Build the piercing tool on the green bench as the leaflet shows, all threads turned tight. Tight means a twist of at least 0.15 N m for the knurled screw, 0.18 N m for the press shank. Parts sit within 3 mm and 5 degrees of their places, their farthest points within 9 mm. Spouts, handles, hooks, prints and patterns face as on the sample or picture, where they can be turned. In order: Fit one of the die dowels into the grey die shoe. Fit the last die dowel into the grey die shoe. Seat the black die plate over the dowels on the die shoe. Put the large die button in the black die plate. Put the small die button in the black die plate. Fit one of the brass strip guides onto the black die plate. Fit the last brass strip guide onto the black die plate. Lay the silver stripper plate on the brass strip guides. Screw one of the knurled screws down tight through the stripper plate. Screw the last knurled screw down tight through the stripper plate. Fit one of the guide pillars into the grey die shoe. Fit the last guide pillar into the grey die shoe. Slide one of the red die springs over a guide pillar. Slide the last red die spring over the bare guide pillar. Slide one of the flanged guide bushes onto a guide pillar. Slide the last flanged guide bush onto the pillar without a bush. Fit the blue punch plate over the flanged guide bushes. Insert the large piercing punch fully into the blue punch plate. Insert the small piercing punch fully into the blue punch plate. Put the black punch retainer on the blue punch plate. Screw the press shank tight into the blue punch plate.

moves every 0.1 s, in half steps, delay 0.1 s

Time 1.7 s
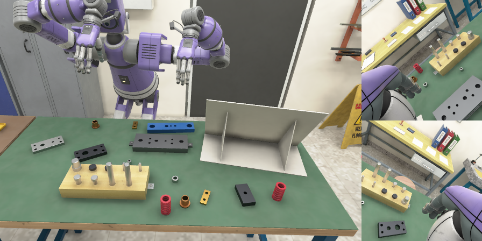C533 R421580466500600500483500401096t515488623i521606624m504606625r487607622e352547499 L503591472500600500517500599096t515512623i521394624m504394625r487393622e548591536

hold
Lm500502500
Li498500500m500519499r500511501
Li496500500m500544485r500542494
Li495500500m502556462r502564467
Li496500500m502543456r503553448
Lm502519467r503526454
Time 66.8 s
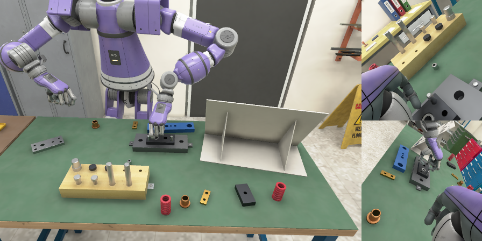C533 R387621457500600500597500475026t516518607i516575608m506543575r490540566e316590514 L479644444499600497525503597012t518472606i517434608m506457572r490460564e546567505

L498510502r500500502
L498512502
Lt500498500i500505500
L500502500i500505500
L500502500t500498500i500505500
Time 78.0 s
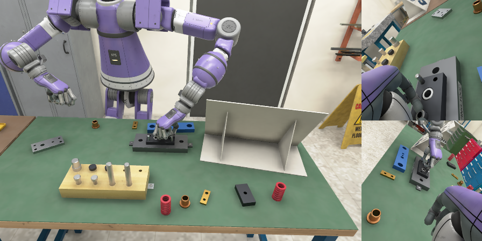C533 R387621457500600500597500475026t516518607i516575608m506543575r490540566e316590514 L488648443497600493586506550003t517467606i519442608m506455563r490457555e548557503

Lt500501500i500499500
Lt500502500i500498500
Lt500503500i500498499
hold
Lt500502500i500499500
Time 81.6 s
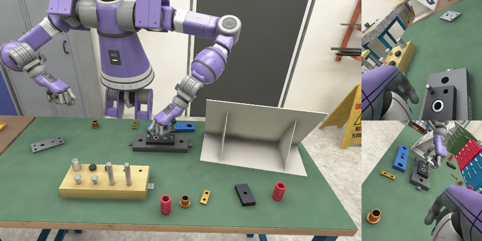C533 R387620457500600500597500475026t516518607i516575608m506543575r490540566e316590514 L484640441497600499580504560021t517478606i517427607m507456574r490459566e548557503

L452478454500460500500e486542474
L454480452500460500500e480548468
L456480450500462500500
L459478446500462500500
L463482446502462500500
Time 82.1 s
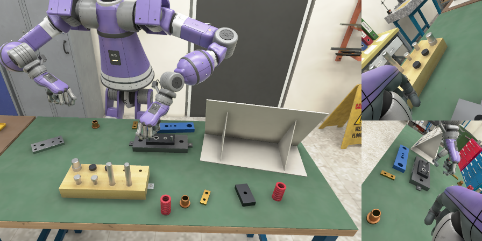C533 R387620457500600500597500475026t516518607i516575608m506543575r490540566e316590514 L471634427497600498551503586018t517476606i517430608m507456574r490459566e542570494

L467482444502460500500
L471480440500462500500
L477480440500462500500
L487480438500462500500
L499480434500462500500
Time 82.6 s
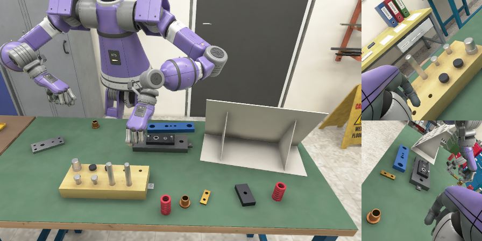C533 R387620457500600500597500475026t516518607i516575608m506543575r490540566e316590514 L464629412497600499521502598018t517476606i517430608m507456574r490459566e529583482

L513482434500462500500
L525484438502464498500
L541486442502462498500e476496472
L551490448500462500500e486492480
L558494459500462500500
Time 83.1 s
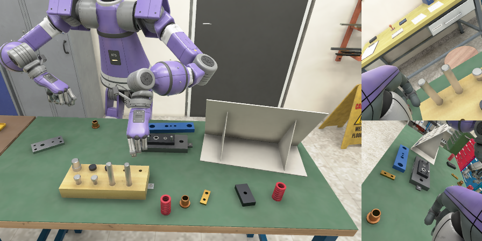C533 R387620457500600500597500475026t516518607i516575608m506543575r490540566e316590514 L472624394498600499482500598018t517476606i517430608m507456574r490459566e521584474

L564498465500462500500
L570500469500462498500
L572506475500464498500
L576510477500462498500
L578512481500462498500
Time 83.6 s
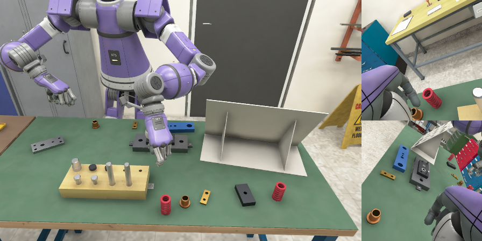C533 R387620457500600500597500475026t516518607i516575608m506543575r490540566e316590514 L489625387498600499453500588018t517476606i517430608m507456574r490459566e520584472

L578518485500462500500
L578520487500464500500
L580528491500462498500e496496496
L578534493500462498500e494498494
L576542495500462498500
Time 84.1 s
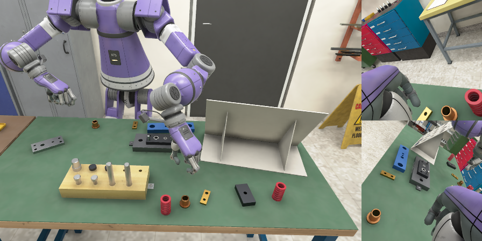C533 R387620457500600500597500475026t516518607i516575608m506543575r490540566e316590514 L510630383499600499425499566018t517476606i517430608m507456574r490459566e519583471

L570554497502464498500
L556558499500466498500
L540562500500468498500
L522558500500476498500
L508544500500484498500
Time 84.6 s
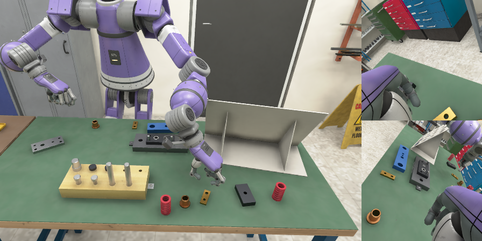C533 R387621457500600500597500475026t516518607i516575608m506543575r490540566e316590514 L526647383500600500408499538018t517476606i517430608m507456574r490459566e511587467

L502524500
L500508500
hold
hold
L500516500
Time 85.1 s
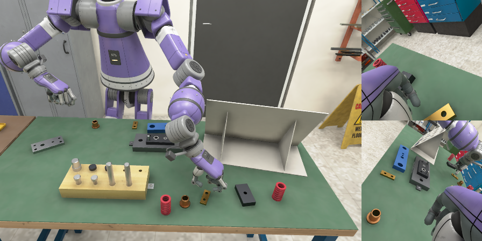C533 R387620457500600500597500475026t516518607i516575608m506543575r490540566e316590514 L526650383500600500406500535018t517476606i517430608m507456574r490459566e509588466

L500532500
L500536500
L500528500
L500520500
L500514500
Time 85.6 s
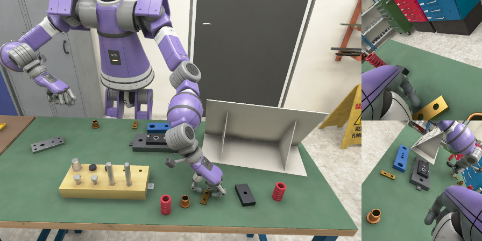C533 R387621457500600500597500475026t516518607i516575608m506543575r490540566e316590514 L526657383500600500406500535018t517476606i517430608m507456574r490459566e506590465

hold
hold
Li500502500
Lt500498500i500504500
hold
Lt500496500i500504501
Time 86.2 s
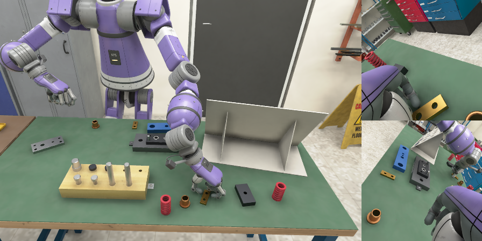C533 R387621457500600500597500475026t516518607i516575608m506543575r490540566e316590514 L526658383500600500406500535016t517475606i517433607m507456574r490459566e505590465

Li500504501
Lt500496501i500504501
Li500504501
Lt500497500i500504500
Li500500501
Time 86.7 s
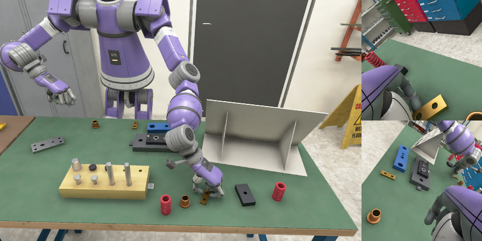C533 R387621457500600500597500475026t516518607i516575608m506543575r490540566e316590514 L526658383500600500406500535009t517471607i518438608m507456574r490459566e505590465

Lt501497498i501504498m500501499r500500499
Lt501492496i502508496m500500497r500500497
Lt501488495i502512494
L498504500m500500497r500500497
Lt501488495i502514494m500500497r500500497
